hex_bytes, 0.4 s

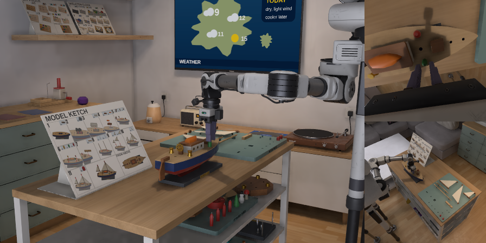R 111 384 1638, 0 100 0, 53 0 85, 22. Base. Camera 521, 0 19 98, 100 0 0

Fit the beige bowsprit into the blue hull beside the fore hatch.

895BCB7EC80780351CC48800800800
